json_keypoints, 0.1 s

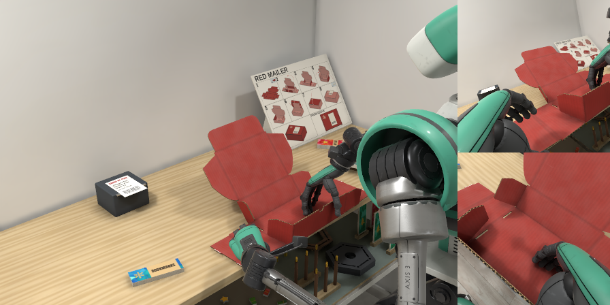R 420 -43 854, -32 23 -92, 93 28 -25, 81, tips 15 -2 124, 21 94 126, 4 95 126, -12 95 122, -28 95 107. L 375 236 884, 32 -55 -77, -85 19 -49, 60, tips 15 -9 125, 21 -84 125, 4 -84 125, -12 -85 122, -27 -87 109. Base. Camera -409 977 1644, 70 -58 -42, -65 -76 -3
{"right": {"points": [458.0, -70.7, 964.6, 373.0, -56.9, 866.9, 466.7, -29.0, 841.5], "thumb": [14.6, -1.7, 124.2], "index": [20.8, 94.3, 125.7], "middle": [3.9, 94.5, 125.5], "ring": [-12.4, 94.9, 121.6], "little": [-27.6, 94.7, 107.2]}, "left": {"points": [336.2, 302.8, 975.7, 341.1, 243.8, 864.0, 408.8, 228.7, 903.4], "thumb": [15.4, -9.5, 124.7], "index": [21.0, -83.9, 125.2], "middle": [4.1, -84.3, 125.2], "ring": [-12.4, -84.8, 121.6], "little": [-27.5, -86.8, 109.0]}, "base": [0.0, 0.0, 0.000]}

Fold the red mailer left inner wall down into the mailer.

{"right": {"points": [462.1, -71.5, 945.6, 372.0, -57.6, 853.0, 462.6, -29.3, 822.7], "thumb": [14.5, 0.3, 124.1], "index": [20.8, 94.5, 125.7], "middle": [3.8, 94.3, 125.7], "ring": [-17.6, 113.3, 118.9], "little": [-27.7, 95.7, 107.1]}, "left": {"points": [334.7, 324.5, 933.6, 353.7, 256.7, 828.5, 414.9, 244.0, 878.1], "thumb": [15.4, -9.7, 124.7], "index": [21.0, -83.7, 125.2], "middle": [3.3, -84.4, 125.2], "ring": [-12.4, -84.7, 121.6], "little": [-27.7, -87.7, 109.0]}}
